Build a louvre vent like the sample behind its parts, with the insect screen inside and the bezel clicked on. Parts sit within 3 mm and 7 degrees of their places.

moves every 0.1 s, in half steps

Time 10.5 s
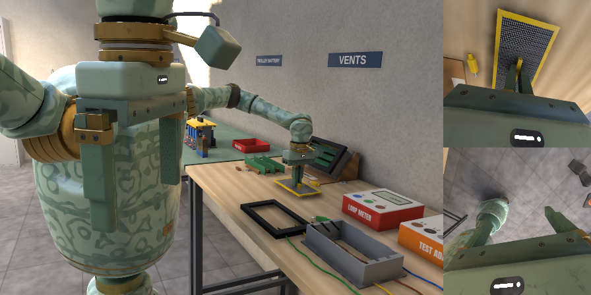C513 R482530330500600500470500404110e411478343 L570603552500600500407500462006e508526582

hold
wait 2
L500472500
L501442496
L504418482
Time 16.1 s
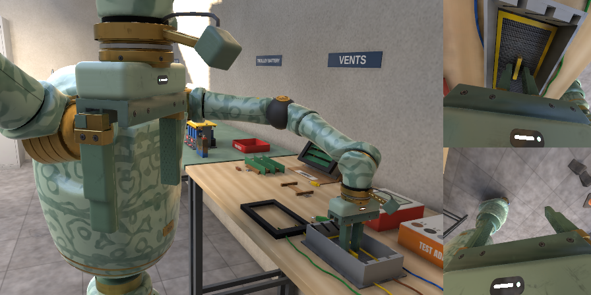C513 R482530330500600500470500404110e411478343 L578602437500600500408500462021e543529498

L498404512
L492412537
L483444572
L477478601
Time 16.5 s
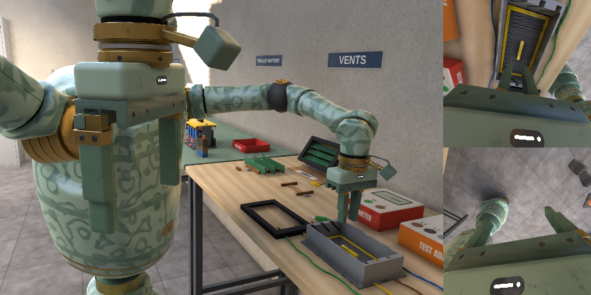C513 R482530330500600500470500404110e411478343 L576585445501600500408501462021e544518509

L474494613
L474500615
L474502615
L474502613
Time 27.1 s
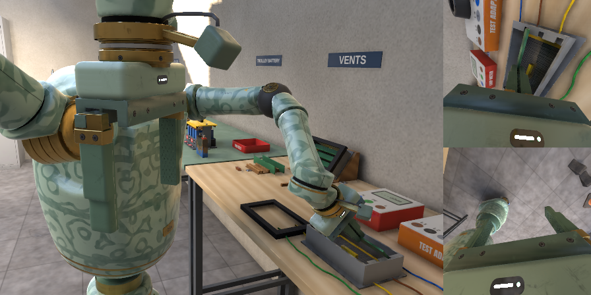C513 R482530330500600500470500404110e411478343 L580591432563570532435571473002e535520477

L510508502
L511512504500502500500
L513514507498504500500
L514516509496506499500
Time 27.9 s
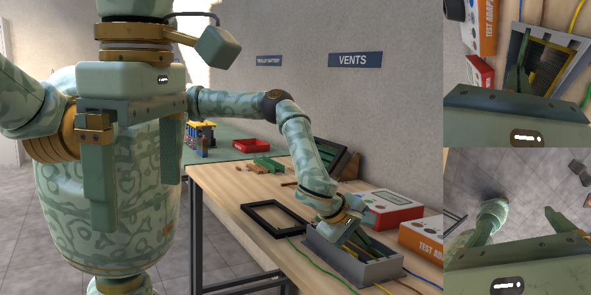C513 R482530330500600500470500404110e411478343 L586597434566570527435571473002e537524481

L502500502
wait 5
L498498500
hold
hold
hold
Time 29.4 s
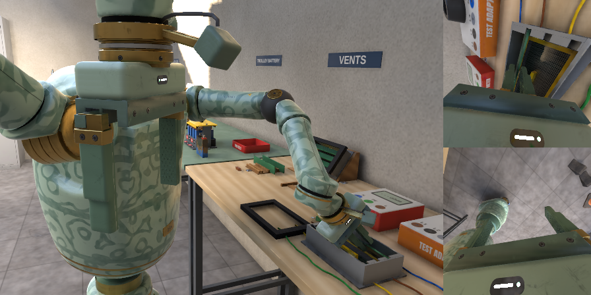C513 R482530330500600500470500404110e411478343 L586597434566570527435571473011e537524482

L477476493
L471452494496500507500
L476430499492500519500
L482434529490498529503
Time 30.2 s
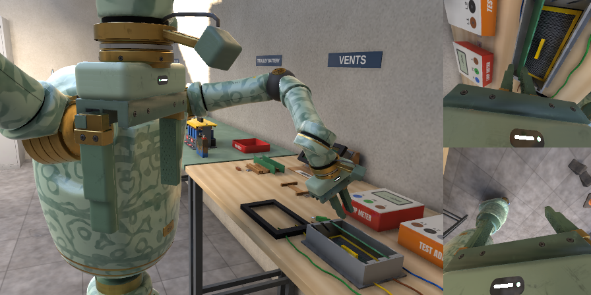C513 R482530330500600500470500404110e411478343 L577584450544588517419547467014e543511508

L475504611489498532500
L475504611489498532504
L475504611487500532500
L475504611488500530500
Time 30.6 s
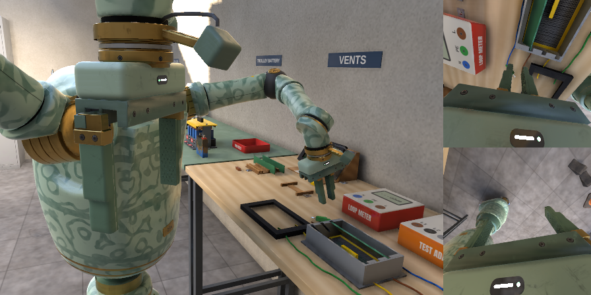C513 R482530330500600500470500404110e411478343 L572584472524597509410526464018e541512534

L475504611490498529500
L477502612493500525500
L479502612494500521500
L479502612494500517503
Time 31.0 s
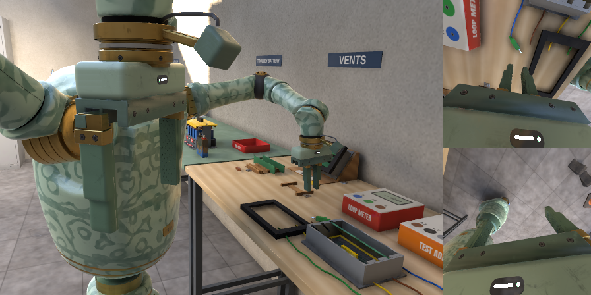C513 R482530330500600500470500404110e411478343 L567585495507600502408507463018e532515557

L479502612495500513500
L481500612498500508500
L482500613499500504500
L482500613
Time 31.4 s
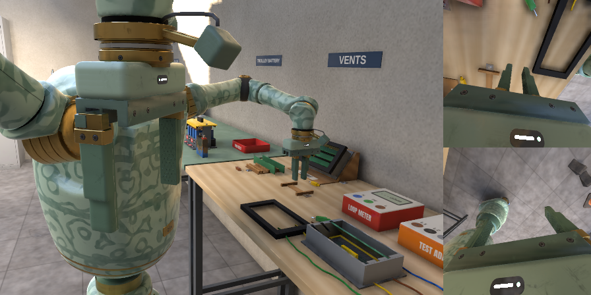C513 R482530330500600500470500404110e411478343 L563585518501600499407501462021e518519574

L482500613
L484500613
L486500614
L484500613
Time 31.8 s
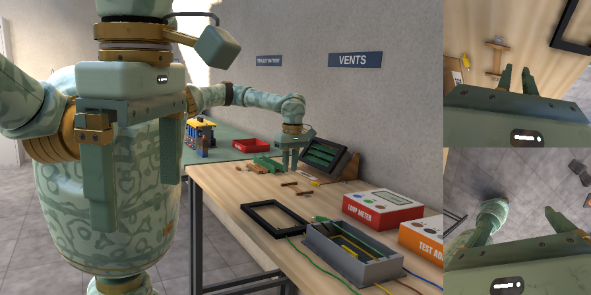C513 R482530330500600500470500404110e411478343 L560585541501600499407500462021e502525585

L484500615
L484500615
L484500615
L484500613e450526512
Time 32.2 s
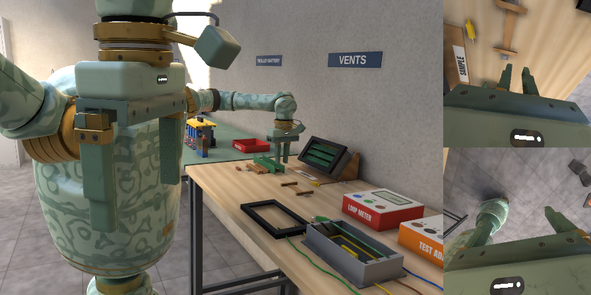C513 R482530330500600500470500404110e411478343 L556585564500600499407500462021e488532590

L484500615e457524509
L484500615e464516507
L484500615e474508505
L484504613e479502504
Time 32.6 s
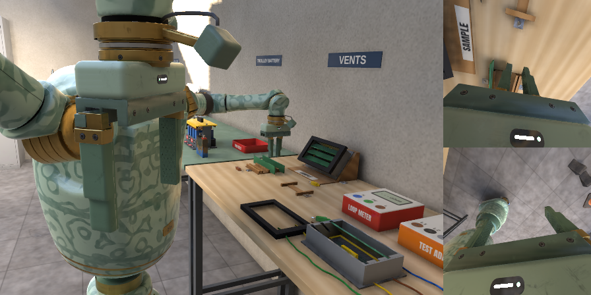C513 R482530330500600500470500404110e411478343 L552585588500600499407500462021e480536592

L484512613e489502502
L487514601e494500501
L489514581
L493512554
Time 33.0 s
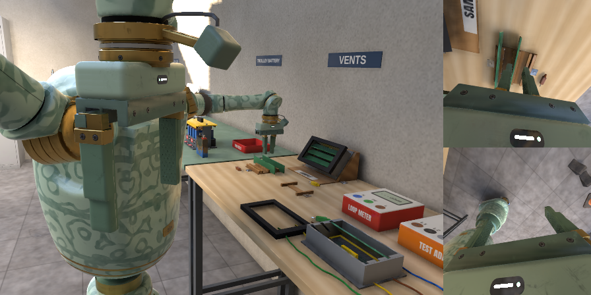C513 R482530330500600500470500404110e411478343 L549588608500600499407500462021e479536592

L497506526
L498500508
hold
hold
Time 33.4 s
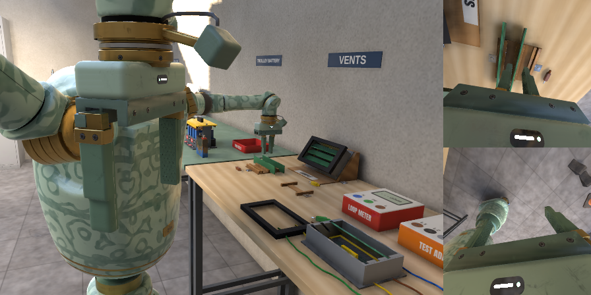C513 R482530330500600500470500404110e411478343 L549589611500600499407500462021e479535592

L498518500502500498500
L498536498
L498544498
L500540500e498512498
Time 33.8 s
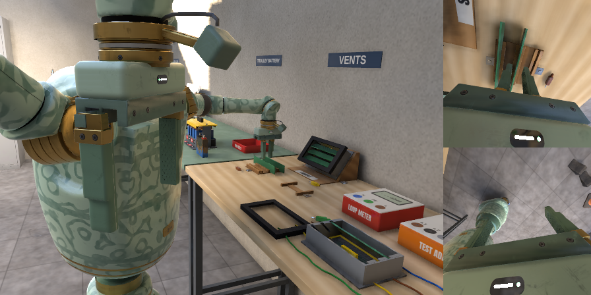C513 R482530330500600500470500404110e411478343 L549595610501600501407501462021e478536592

L500536500e498512498
L500530500e498508498
L498516500e500502500
Le500500500
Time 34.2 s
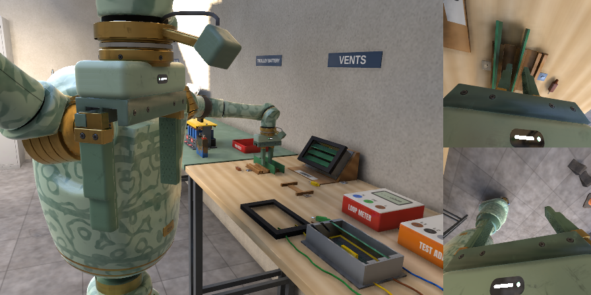C513 R482530330500600500470500404110e411478343 L549601610501600500407501462021e479538592

L500500500
L500500500500500500478
hold
hold
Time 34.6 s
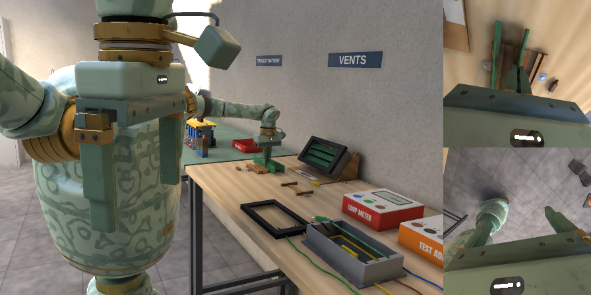C513 R482530330500600500470500404110e411478343 L549601610501600501407501462003e479538592

hold
hold
hold
L500470500
L500442498
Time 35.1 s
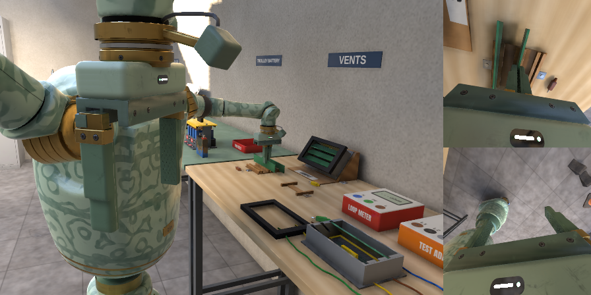C513 R482530330500600500470500404110e411478343 L549597610501600500407501462003e478538592

L501418484
L502412462e496492501
L505434429
L506466401
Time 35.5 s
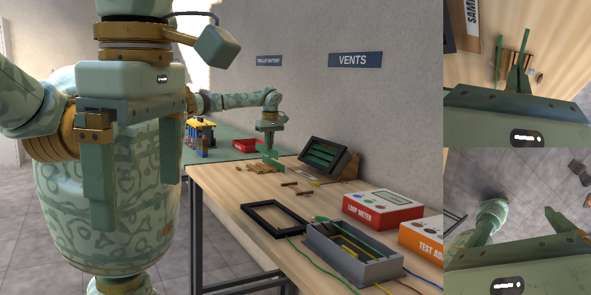C513 R482530330500600500470500404110e411478343 L549583600501600501407501462002e477536592

L507490387
L508498383498498500500e515502497
L508502383e526500495
L508500383e530498494
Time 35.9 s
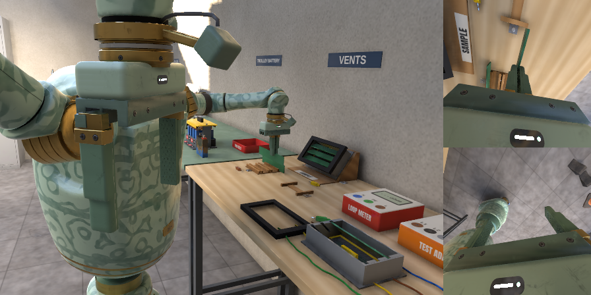C513 R482530330500600500470500404110e411478343 L552582577501600501408501461002e480535592

L506500383498500502500
L506500383
L506502383
L508502383498498500500
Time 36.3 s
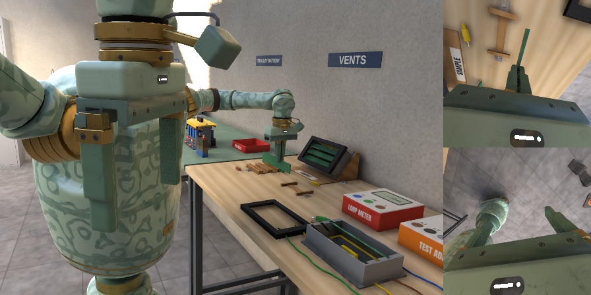C513 R482530330500600500470500404110e411478343 L553582553500600501408501461002e490531590

L508502383
L506502383
L506502383
L508500383e582458448
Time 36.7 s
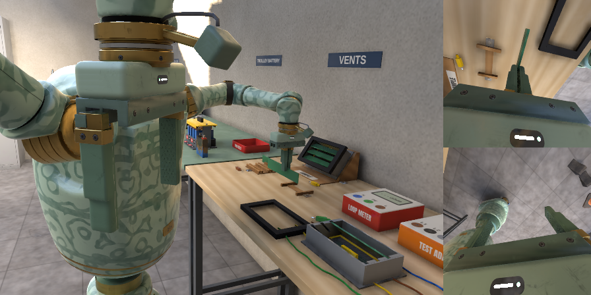C513 R482530330500600500470500404110e411478343 L555583529501600501408501461002e505523583

L508500383500498500500e585460438
L508502383500498498500e580464431
L508502383502500492500e577470424
L512500386505500487500
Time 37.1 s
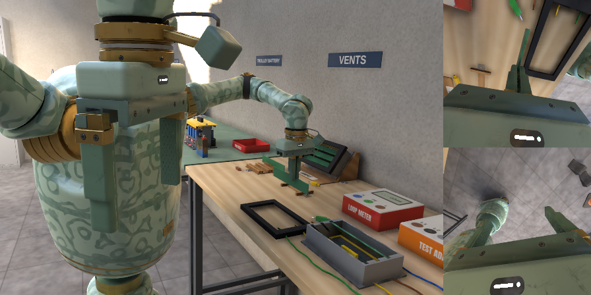C513 R482530330500600500470500404110e411478343 L558583505504600503408505460002e522516569

L512500386508500483500
L514500386509500477500
L514500386512500474500
L516500387512500470500
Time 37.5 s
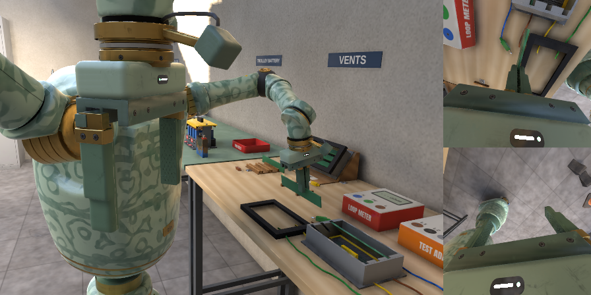C513 R482530330500600500470500404110e411478343 L561583482520597511411522461002e536512548

L518500387515500466500
L517498389516500464500
L517496389516502464500
L515496389515502466500
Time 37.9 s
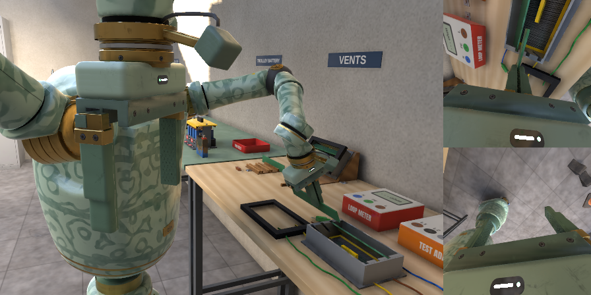C513 R482530330500600500470500404110e411478343 L565583459542588522419547465002e542508518

L516496387515500466500
L515496389515500466500
L514502397514502470500
L513510409511502476500
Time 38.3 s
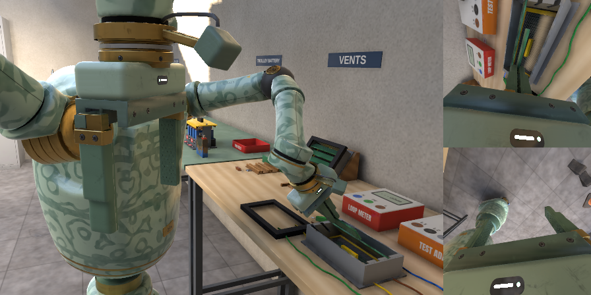C513 R482530330500600500470500404110e411478343 L568584437559575531431566472002e537509487

L509518428506502483500
L505520446502502490500
L504514470
L502504490500500498500
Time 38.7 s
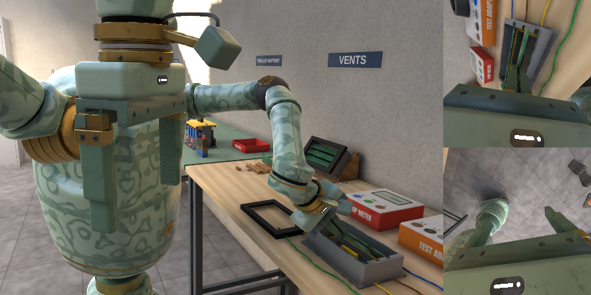C513 R482530330500600500470500404110e411478343 L569587427563570532435571473002e532515474

hold
hold
L505504503
L511510504
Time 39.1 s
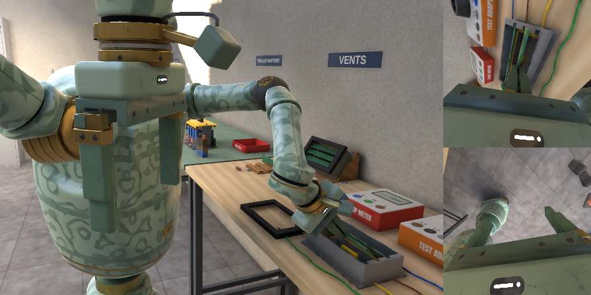C513 R482530330500600500470500404110e411478343 L570588427563570532435571473002e532516474

L515514507
L513514507
L513512505
L512510502
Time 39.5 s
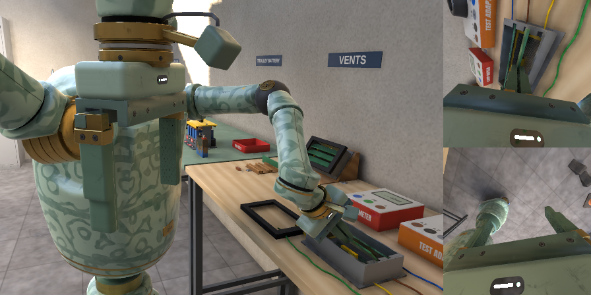C513 R482530330500600500470500404110e411478343 L573591428563570532435571473002e532518474

L510508502
L509510504
L513512507498502500500
L515514507496504499500
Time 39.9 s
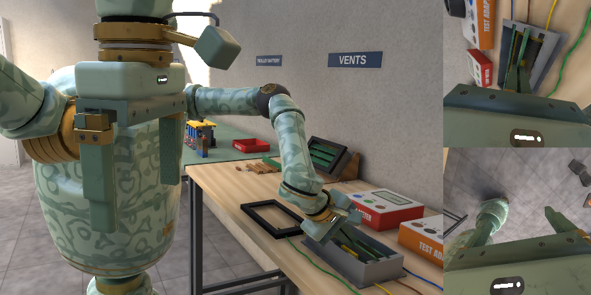C513 R482530330500600500470500404110e411478343 L575593429564570531435571473002e533520475

L514516509496504497500
L514518509496504497500
L512516509496504499500
L511510506496504499500
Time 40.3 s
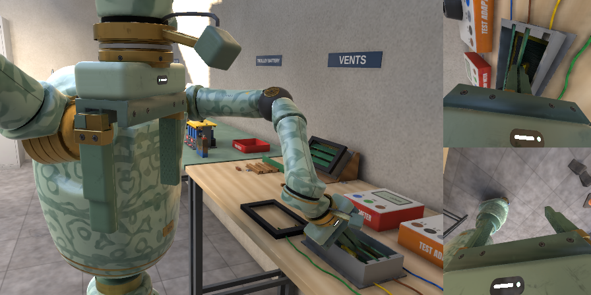C513 R482530330500600500470500404110e411478343 L578597431565570528435571473002e535522478

L505504503
hold
hold
L500500502
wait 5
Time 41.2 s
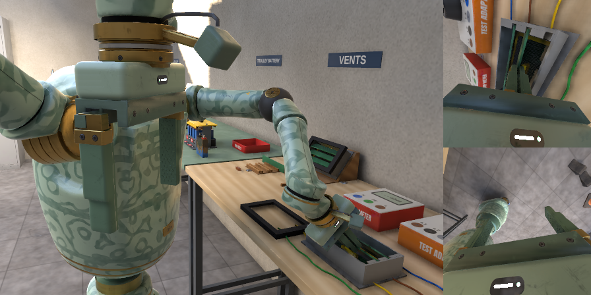C513 R482530330500600500470500404110e411478343 L579597431566570527435571473002e536523479

L500500502500500500510
L500500502500500500509
hold
hold
L493490496
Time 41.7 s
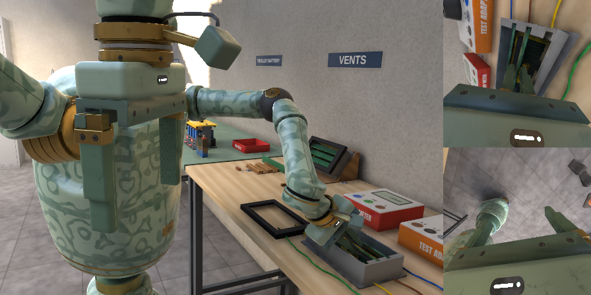C513 R482530330500600500470500404110e411478343 L579597432566570527435571473011e536523479

L477474491
L471450492496500507500
L477428501492500519500
L485432532488500528503
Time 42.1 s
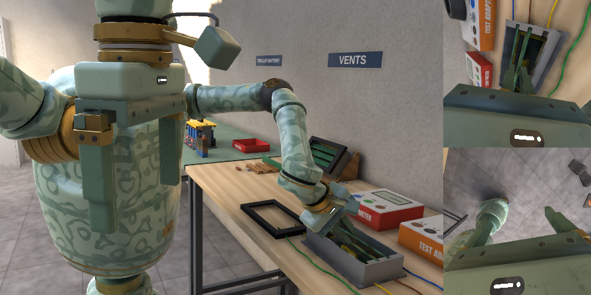C513 R482530330500600500470500404110e411478343 L574588430562575525431567472011e536515482

L487462573487500532500
L488490604487498534500
L488502614489498534500
L486506616489500532500
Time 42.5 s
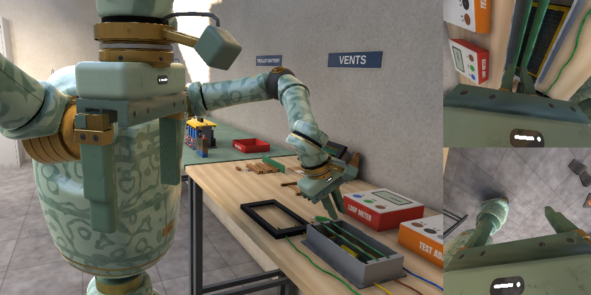C513 R482530330500600500470500404110e411478343 L572584448543589517418546466014e542510506

L484506613487500532500
L484504613487498532504
L486504614489498532500
L488502616490500530500
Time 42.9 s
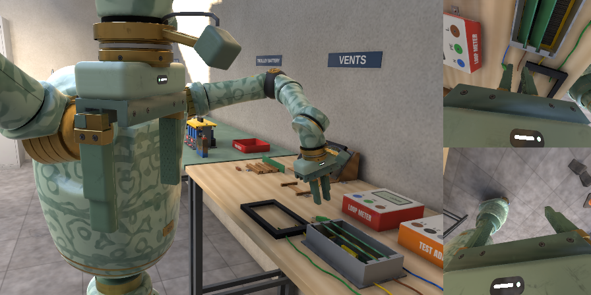C513 R482530330500600500470500404110e411478343 L569585471523597509410524463018e541512534

L488502616490500529500
L486502614491498525503
L488502616494498521500
L490500616495500515500
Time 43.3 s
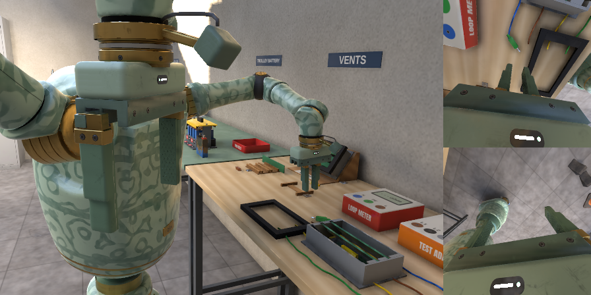C513 R482530330500600500470500404110e411478343 L566585495505600502408505462021e531515557

L492500615498500510500
L492500615499500506500
L494500615
L494500617
